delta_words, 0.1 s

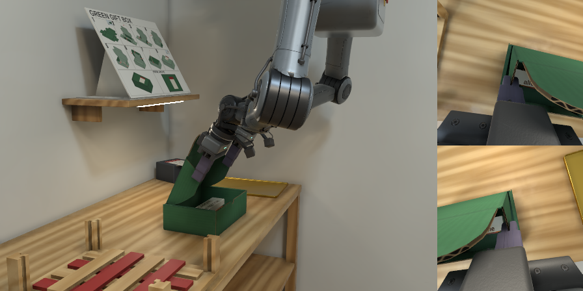R 34 276 1404, -45 87 19, 42 2 91, 2. L -50 275 1200, -45 87 19, 35 -2 94, 2. Base. Camera 1241, 0 16 99, 100 -1 0

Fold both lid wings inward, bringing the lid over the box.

R right 13 down 17 near 6 tipaway 3 tipleft 8 close 1 L right 12 down 17 near 6 tipaway 3 cw 1 tipleft 8 close 1 B500500500
